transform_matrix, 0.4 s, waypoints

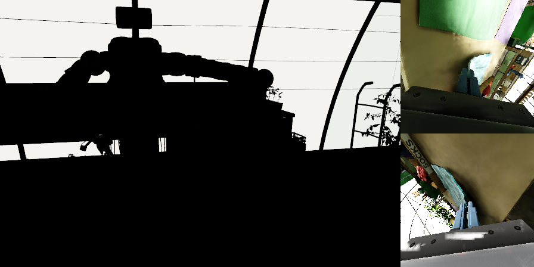R 569 -126 874, 65 50 -58, -67 0 -75, 5. L 586 290 862, 75 -6 -66, 66 0 75, 3. Base. Camera 1862 -8 1282, -95 22 -23, 22 98 1
right matrix: 0.370 -0.666 0.648 0.569 -0.868 0.002 0.497 -0.126 -0.332 -0.746 -0.577 0.874; gripper: 0.005
left matrix: 0.048 0.664 0.747 0.586 0.998 -0.002 -0.062 0.290 -0.039 0.748 -0.662 0.862; gripper: 0.003
base: 0.000 0.000 0.000

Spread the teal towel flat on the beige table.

right matrix: 0.394 -0.612 0.685 0.547 -0.867 -0.001 0.498 -0.126 -0.304 -0.791 -0.531 0.855; gripper: 0.007
left matrix: 0.051 0.610 0.791 0.565 0.998 -0.008 -0.058 0.291 -0.029 0.793 -0.609 0.843; gripper: 0.000
